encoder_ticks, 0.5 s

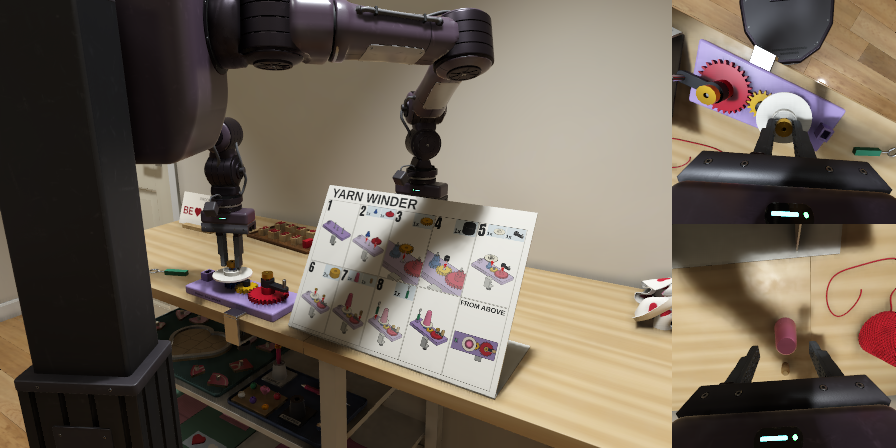R joints 79 74 -102 85 -67 -1 131, 437 -473 132, 0 0 -100, 50 86 0, 71. L joints 90 -5 -126 93 -54 -2 -2, 357 -48 86, 0 0 -100, 16 99 0, 24. Torso joints 853. Base. Camera -680 -385 482, 96 9 -28, 9 -100 -2
2944,2884,890,3011,1287,2036,3544,71,3072,1992,609,3102,1438,2027,2021,24,853,0,0,2048

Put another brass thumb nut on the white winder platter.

2947,2887,891,3013,1283,2037,3543,71,3081,1985,607,3101,1439,2038,1297,16,850,0,0,2048
